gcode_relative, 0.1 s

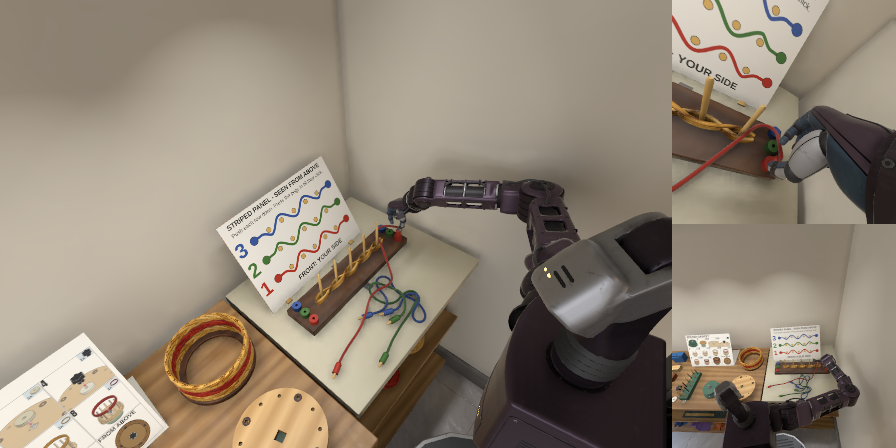R 492 -465 116, 0 4 -100, 89 -45 -2, 15, tips 13 20 104, 13 59 105, 5 37 62, -8 34 55, -18 33 50. Base. Camera 155 301 908, 44 -59 -68, -84 -53 -8

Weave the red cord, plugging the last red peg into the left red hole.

G91 G1 X-2.5 Y26.3 Z-3.7 A2.5 B-0.4 C2.5 S15.1
